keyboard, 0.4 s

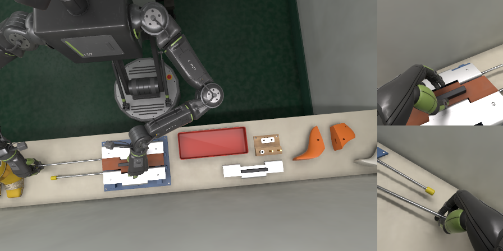R -666 967 -91, 18 98 2, 9 0 -100, 0, tips 8 45 121, 18 46 122, 7 44 66, -10 42 60, -22 40 55. L -246 907 -82, -37 93 -3, -9 0 100, 28, tips 15 -25 124, 24 -68 125, 6 -68 125, -10 -40 66, -22 -39 59. Base. Camera 1861, 0 100 9, 100 0 0

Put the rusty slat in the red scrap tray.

L> f22 j1 x12 thumb 0 -6 0 index 1 7 0 middle 0 7 0 ring 0 0 1
